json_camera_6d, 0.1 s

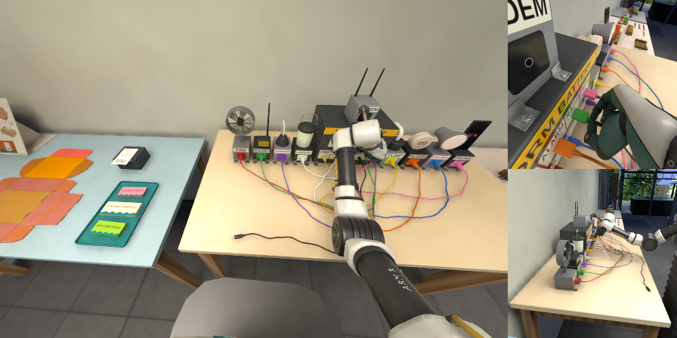R 450 -68 704, 1 26 97, 100 4 -2, 0, tips 17 37 106, 19 53 108, 7 44 68, -10 40 59, -21 39 54. Base. Camera 582, -1 -68 -74
{"arm": {"position": [0.450, -0.068, 0.704], "rotation": [0.039, -0.965, 0.261, 0.999, 0.036, -0.016], "gripper": 0.000, "thumb": [0.017, 0.037, 0.106], "index": [0.019, 0.053, 0.108], "middle": [0.007, 0.044, 0.068], "ring": [-0.010, 0.040, 0.059], "little": [-0.021, 0.039, 0.054]}, "base": [0.000, 0.000, 0.000]}

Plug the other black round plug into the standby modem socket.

{"arm": {"position": [0.450, -0.069, 0.704], "rotation": [0.036, -0.962, 0.270, 0.999, 0.031, -0.022], "gripper": 0.000, "thumb": [0.018, 0.044, 0.102], "index": [0.021, 0.046, 0.103], "middle": [0.007, 0.044, 0.065], "ring": [-0.010, 0.040, 0.058], "little": [-0.021, 0.040, 0.052]}, "base": [0.000, 0.000, 0.000]}
